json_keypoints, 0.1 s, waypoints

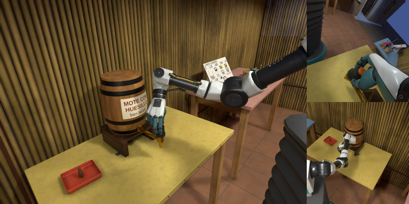R 515 -329 185, 0 0 -100, 13 99 0, 35, tips 15 22 124, 23 72 125, 6 72 125, -10 40 65, -21 39 59. Base. Camera 414 359 621, 17 -90 -40, -99 -16 -5
{"arm": {"points": [515.4, -328.9, 304.6, 511.8, -356.1, 184.5, 519.2, -301.3, 184.6], "thumb": [15.1, 21.9, 124.5], "index": [23.5, 72.3, 125.4], "middle": [6.3, 72.1, 125.2], "ring": [-10.0, 39.8, 65.3], "little": [-21.2, 38.8, 59.0]}, "base": [0.0, 0.0, 0.000]}

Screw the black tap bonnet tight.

{"arm": {"points": [515.2, -328.8, 304.0, 511.0, -351.5, 184.1, 519.2, -306.7, 184.0], "thumb": [16.1, 33.8, 121.4], "index": [22.9, 68.3, 124.4], "middle": [5.8, 68.0, 123.6], "ring": [-10.0, 40.3, 64.8], "little": [-21.2, 39.3, 58.5]}, "base": [-0.7, -0.4, 0.000]}
